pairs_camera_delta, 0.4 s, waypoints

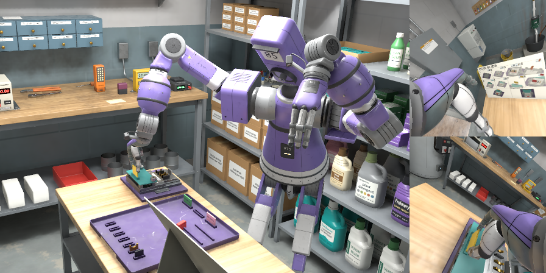R -270 116 1761, -1 96 29, -50 -25 83, 29, tips 15 16 125, 14 76 125, 6 45 62, -10 43 56. L 233 -5 1126, -4 94 35, 39 -31 87, 96, tips 15 12 123, 21 -106 124, 4 -106 125, -13 -107 122. Base. Camera 834, 4 -94 -35

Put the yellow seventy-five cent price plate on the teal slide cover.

R: position x=+0 y=+5 z=+1 rotation rx=+2.3 ry=-0.4 rz=+1.5 grip=-15 thumb thumb_x=+1 thumb_y=+19 thumb_z=-3 index index_x=+2 index_y=-17 index_z=-3 middle middle_x=+0 middle_y=+0 middle_z=+0 ring ring_x=+0 ring_y=+0 ring_z=+0 | L: position x=+0 y=+0 z=+0 | base forward=+0 left=+0 turn_left=+0.0
